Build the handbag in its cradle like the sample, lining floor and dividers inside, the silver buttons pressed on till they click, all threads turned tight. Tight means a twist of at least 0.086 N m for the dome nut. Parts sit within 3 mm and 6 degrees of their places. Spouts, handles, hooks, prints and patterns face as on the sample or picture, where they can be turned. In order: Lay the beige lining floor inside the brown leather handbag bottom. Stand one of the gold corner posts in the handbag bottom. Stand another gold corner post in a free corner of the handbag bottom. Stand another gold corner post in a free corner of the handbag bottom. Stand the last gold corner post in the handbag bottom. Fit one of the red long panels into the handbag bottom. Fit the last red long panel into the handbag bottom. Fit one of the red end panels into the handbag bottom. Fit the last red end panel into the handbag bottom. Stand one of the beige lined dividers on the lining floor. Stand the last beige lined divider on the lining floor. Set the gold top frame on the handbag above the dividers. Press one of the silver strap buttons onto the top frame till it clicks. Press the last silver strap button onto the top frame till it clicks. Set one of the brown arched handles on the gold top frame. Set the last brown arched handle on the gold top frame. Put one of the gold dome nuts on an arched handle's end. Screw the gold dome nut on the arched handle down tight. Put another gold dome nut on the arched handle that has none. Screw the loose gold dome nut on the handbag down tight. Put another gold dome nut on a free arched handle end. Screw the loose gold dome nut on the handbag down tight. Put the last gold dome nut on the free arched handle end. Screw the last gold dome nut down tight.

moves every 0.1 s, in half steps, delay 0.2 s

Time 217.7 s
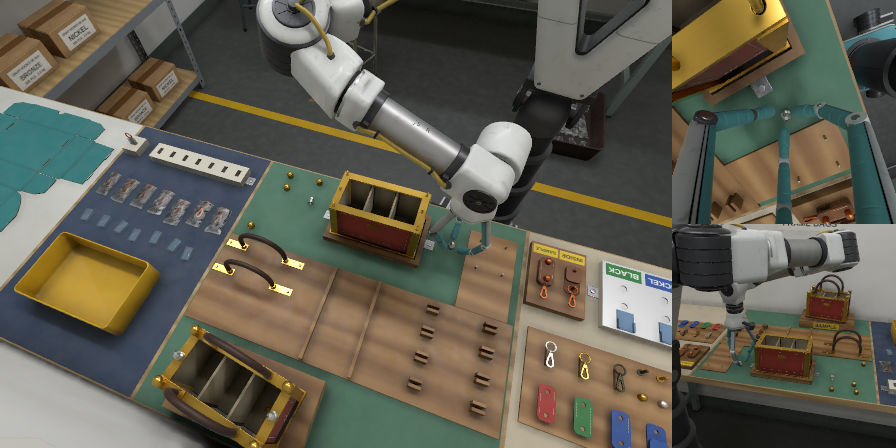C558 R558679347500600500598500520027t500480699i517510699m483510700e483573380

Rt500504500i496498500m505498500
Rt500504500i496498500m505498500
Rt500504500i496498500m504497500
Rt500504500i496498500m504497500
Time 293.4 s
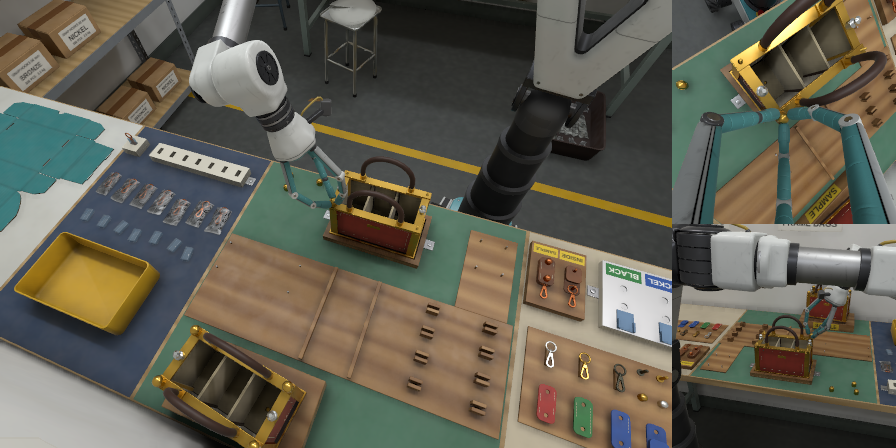C558 R492649358538591485508481402011t500487699i510506699m491506698e471568456

R504500504442358522500t500498500i502500500m499501500
R504498501439356523500
R504498501439356523500
R504496501439356523500
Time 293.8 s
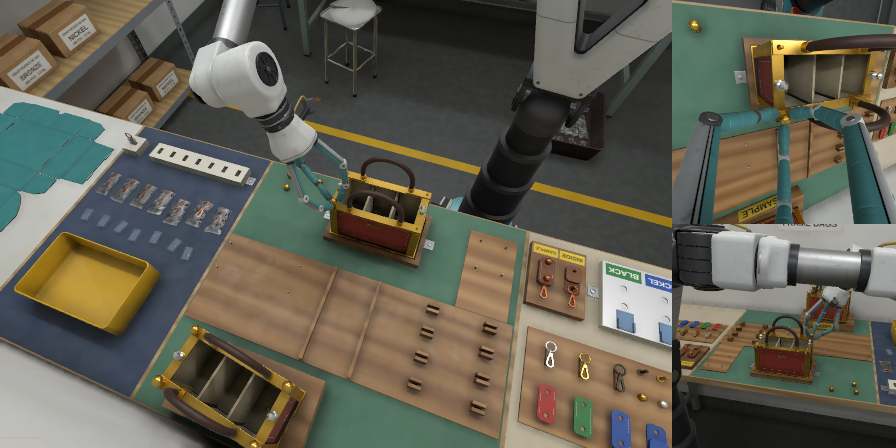C558 R492650358538591486570462440017t500485699i513507699m488507699e471568456

R504496501440354524500
R503496500440354524500m502500499e499496499
R503498500440354524500m502500499
R503498500439356523500
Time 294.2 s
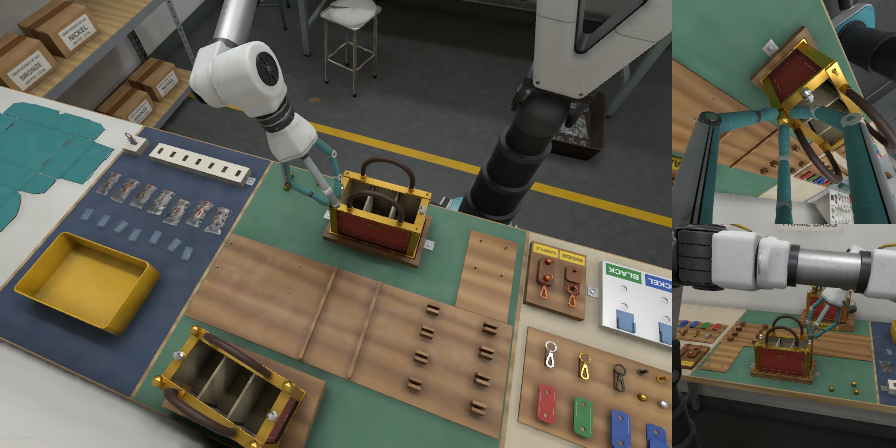C558 R492650358538591486592463510017t500485699i513507699m487508699e472569457

R501498501439356523500m502500499
R501496501439354523500
R501496501439354523500
R503498500439354523500
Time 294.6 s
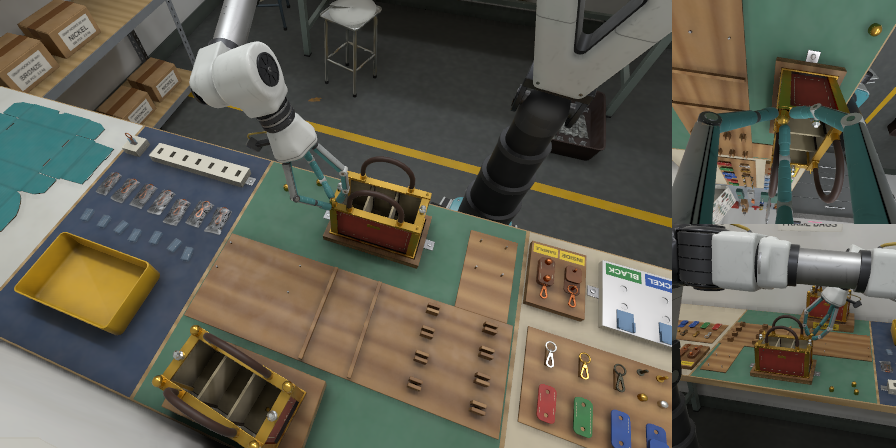C558 R492650358538591486548494588017t500485699i513507699m489508698e471569456

R504498501439356523500m500500501
R504498501439356523500m499500501
R504496501439356523500
R503498500440354524500e500498503
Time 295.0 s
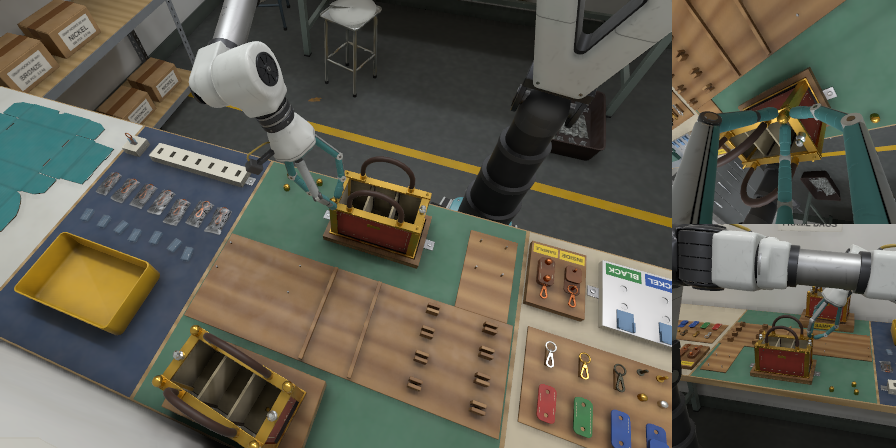C558 R492650358538591486480523595017t500485699i513507699m489508698e471569456

R503498500440354524500
R503498500439354523500t500499500i501501500m499500500
R503498500453388516500t500503500i497498500m501498501
R501498501487470505500t500502500i496497499m501498500
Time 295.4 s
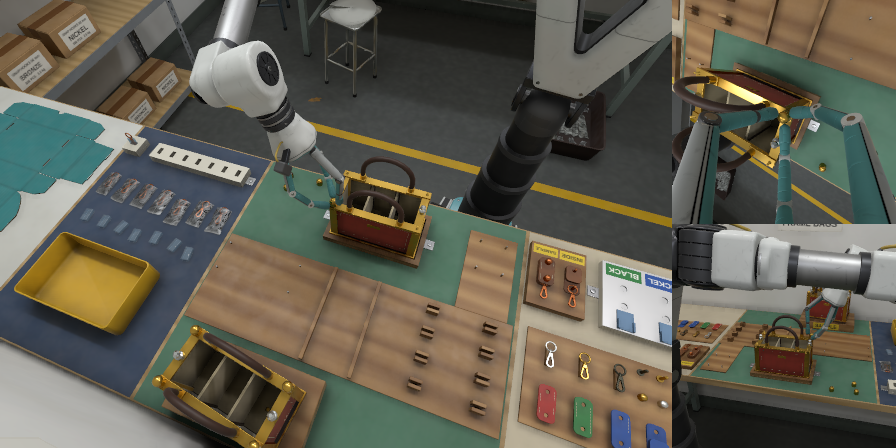C558 R492650358538591486414540530017t500485699i513508699m488508698e471570456

R501498501522554493500t500499501i499500500m499500501
R504498501547612484500t500501500i498499499m500499500
R504496501557634479500t500505499i494497498m505497499
R504496501558642478500t500506498i493496498m506496498
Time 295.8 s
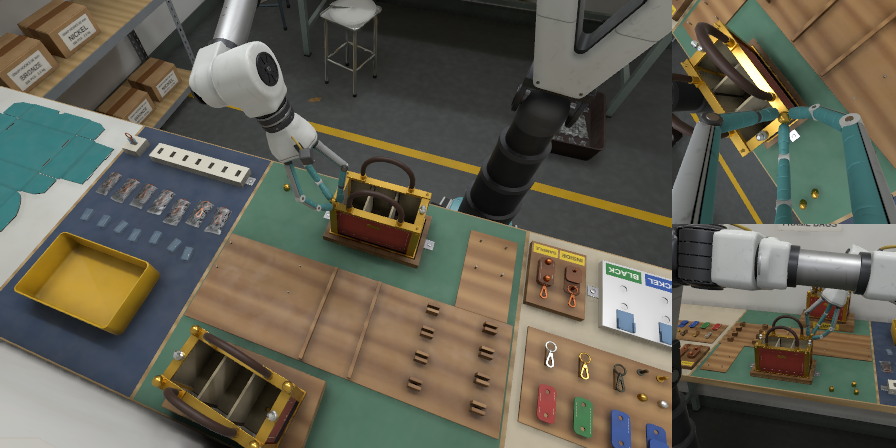C558 R492650358538591486408539505015t500485699i512507700m489507699e472570456

R501498501560644479500t500505498i491496497m506497498e499490501
R501498501560646479500i491497497m505497498
R501498501561646477500
R501498501561646477500i492498498
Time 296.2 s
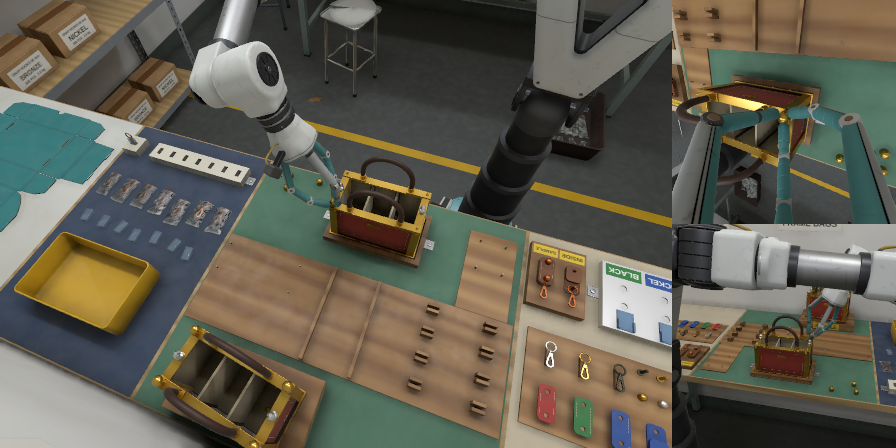C558 R492650358538591486445535576012t500487699i511505699m490506699e472570456

R501498501561646477500
R503498503561644477500m508496497
R504498501561644477500t500504499i494499498m507496497
R504498501561644477500m507495497
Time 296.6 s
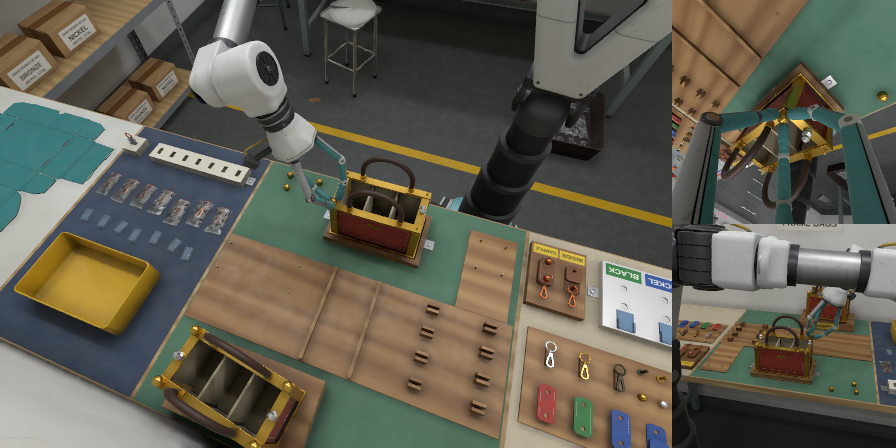C558 R492650358538591486522506597012t500487699i510505699m489506699e471569456

R503498500561646477500m507493497
R503498500561646477500t500505499i493499498m508492496
R503498500560646479500t500503499i495499499m506492497
R503498500560644479500t500504499i494498498m507491496
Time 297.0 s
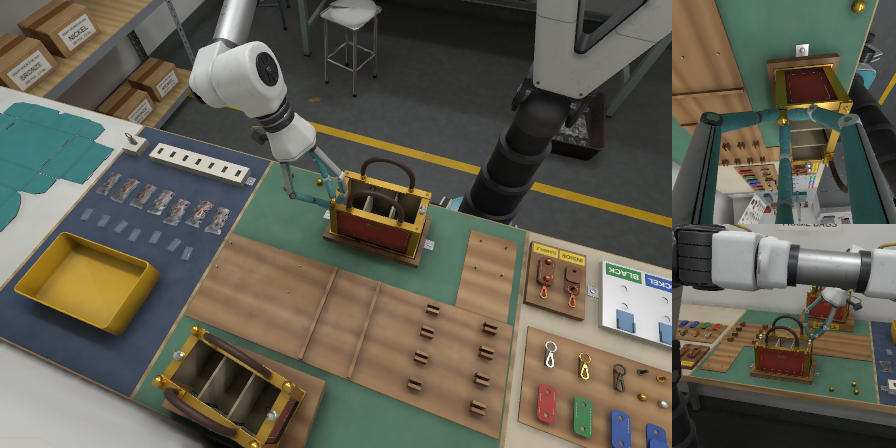C558 R492650358538591486587470540012t500487699i509506699m490508699e471569456

R501498501561644477500i492497497m508490496e499494499
R501498501561644477500t500505498i490496496m508489495
R501500501561646477500t500505499m507490496
R501500501561646477500
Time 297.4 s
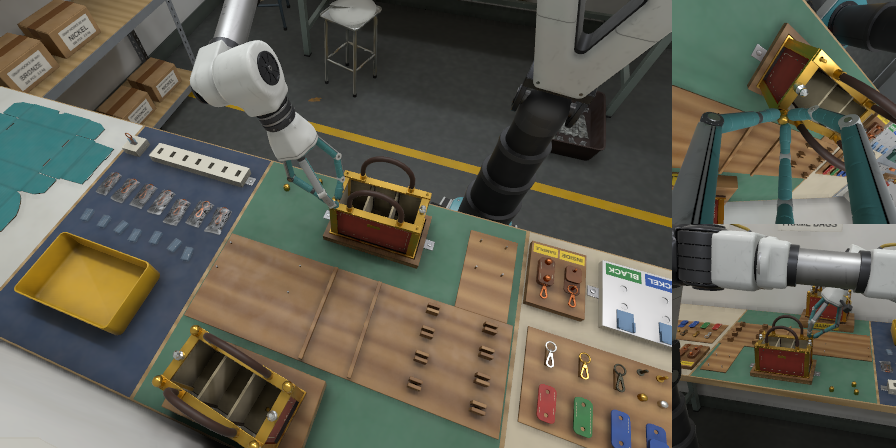C558 R492649358538591486585459466011t500488699i509506699m490508699e471569456

R500500503554630479500i492496497m506489497
R500500503538588486500
hold
hold
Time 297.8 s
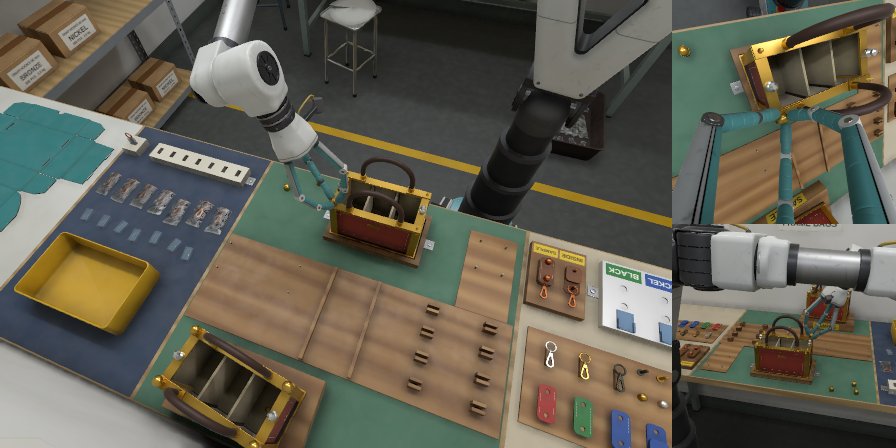C558 R492649358538591485528474408011t500488699i509506699m491508698e471568456

R502500504503504500500
Rt500506498i492497498m505488497
hold
R501498501500500500500
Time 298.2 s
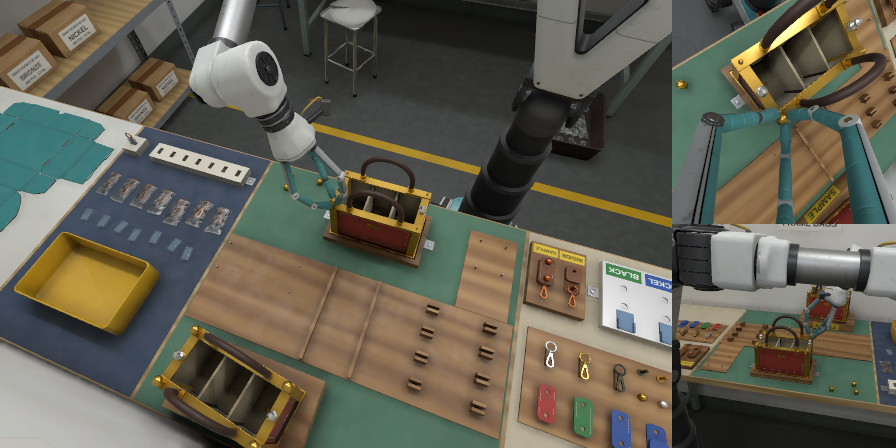C558 R492649358539591486508481402011t500487699i509506699m491508698e471568456

hold
hold
hold
R501498501500500500500
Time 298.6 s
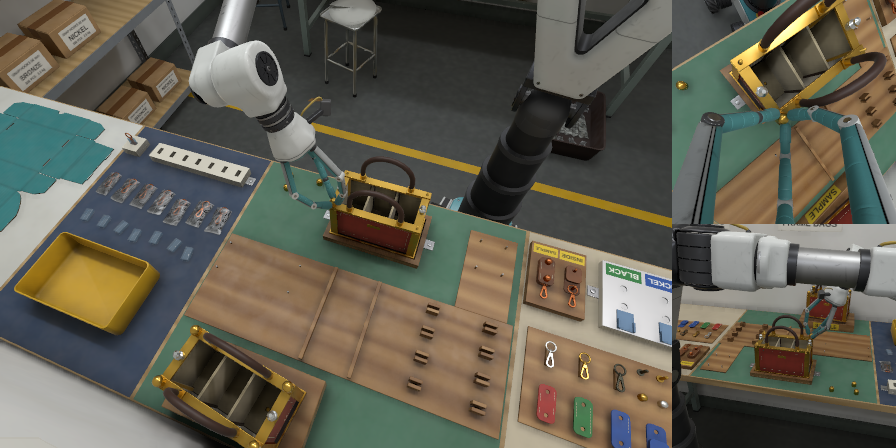C558 R492649358539591485507481402011t500487699i509506699m491507698e471568456

hold
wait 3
R503500503481454509500t500504499i496498499m503494499
R502502504463408517500t500501500i499500500m500499500
R502502504447372522500t500499500i501500500m499500500
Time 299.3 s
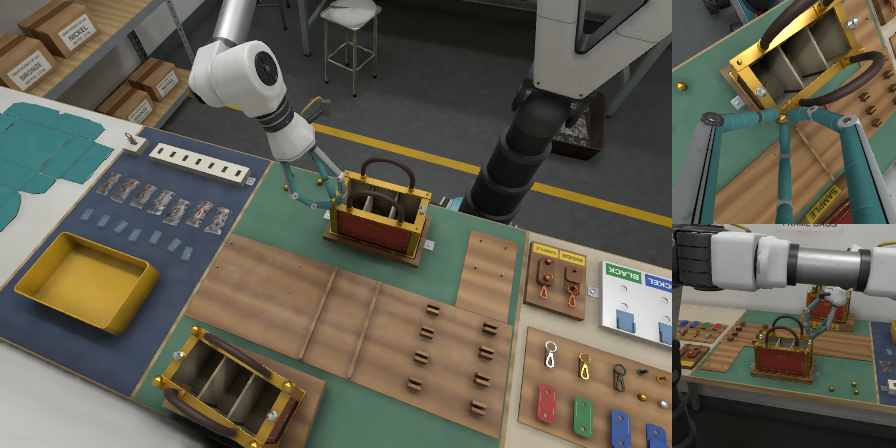C558 R492649358539591485506482402011t500487699i509506699m491507698e471568456

R502502504442360522500t500498500i501500500m499501500
R503500503440356521500t500497500i502499500m499501500
R504498501440354521500i501499499m499501499
R504496501439354523500i501499499m500501499
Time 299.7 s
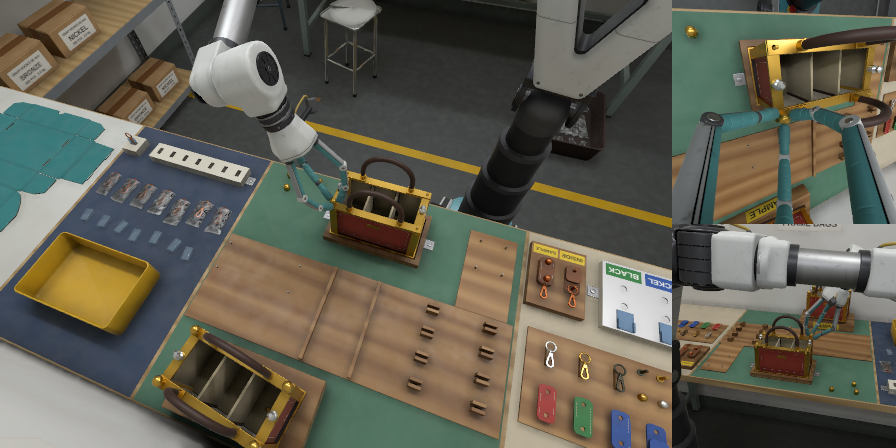C558 R492650358538591486558464427015t500486699i511509700m488507699e471569456

R504496501439354523500
R504496501439356523500
R503496500439356523500e500498503
R503498500439356523500
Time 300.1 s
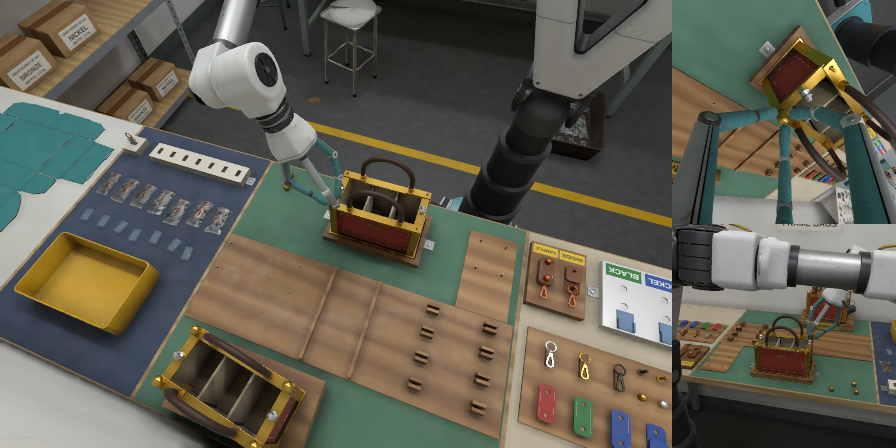C558 R492650358539591486592461505018t500484699i512508699m487509698e471570456

R503498500437356524500i502501500m499500501
R503498500439354523500t500499500i503501500m498500501
R504498501439354523500
R503498500439354523500
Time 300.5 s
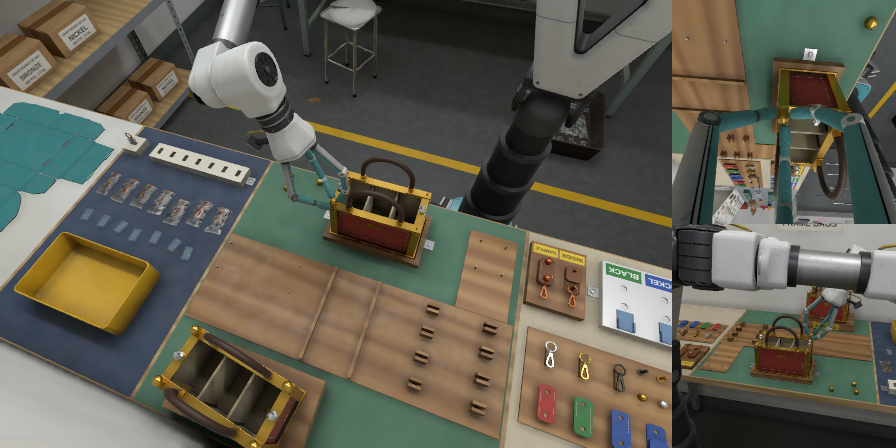C558 R492650358539591486560486578019t500484699i513508699m487509698e471569456

R503498500439356523500
R503496500439356523500e500498503
R504496501439356523500
R503496500439356523500m499500501
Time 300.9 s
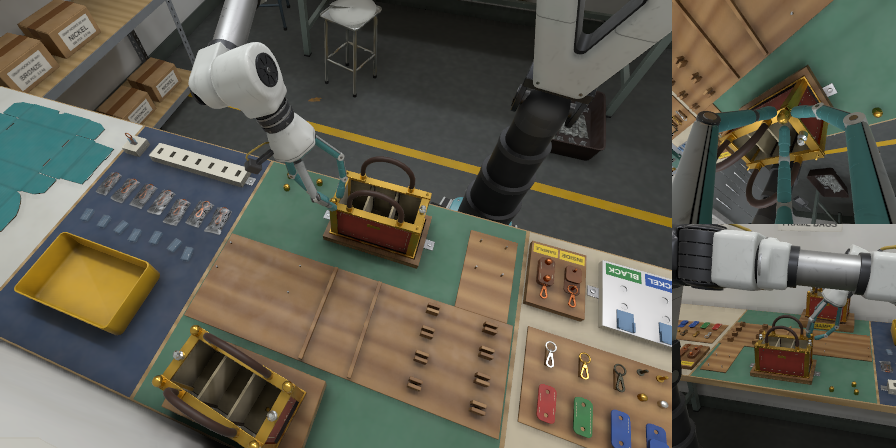C558 R492650358538591486476524594022t500483699i515509699m486509699e471570456

R504498501439354523500
R501498501439354523500
R501498501446368521500t500503500i498499500m502498500
R503498500476444508500t500505500i496498500m505497500
